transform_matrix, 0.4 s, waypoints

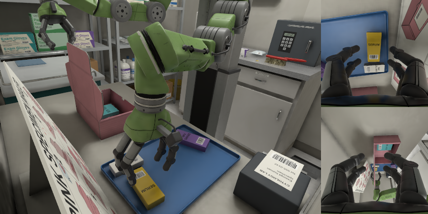R 620 -187 1130, 1 48 -88, -100 2 0, 44, tips 18 -30 146, 18 30 146, -18 30 147, -18 -31 146. L 628 379 959, 5 1 -100, 99 -10 5, 69, tips 18 43 146, 18 -42 147, -18 -42 146, -18 42 146. Base. Camera 823 639 1279, -59 -67 -46, -77 64 5
right matrix: -0.020 -1.000 0.010 0.620 -0.875 0.022 0.483 -0.187 -0.483 0.000 -0.876 1.130; gripper: 0.044; thumb: 0.018 -0.030 0.146; index: 0.018 0.030 0.146; middle: -0.018 0.030 0.147; ring: -0.018 -0.031 0.146
left matrix: 0.096 0.994 0.047 0.628 0.995 -0.097 0.013 0.379 0.018 0.045 -0.999 0.959; gripper: 0.069; thumb: 0.018 0.043 0.146; index: 0.018 -0.042 0.147; middle: -0.018 -0.042 0.146; ring: -0.018 0.042 0.146
base: 0.000 0.000 0.000

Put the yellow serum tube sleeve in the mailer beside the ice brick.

right matrix: -0.020 -1.000 0.010 0.620 -0.875 0.022 0.483 -0.187 -0.483 0.001 -0.875 1.130; ring: -0.018 -0.030 0.146
left matrix: 0.101 0.994 0.031 0.625 0.995 -0.101 0.012 0.380 0.015 0.029 -0.999 0.910; thumb: 0.018 0.043 0.147; index: 0.018 -0.043 0.147; ring: -0.018 0.043 0.146
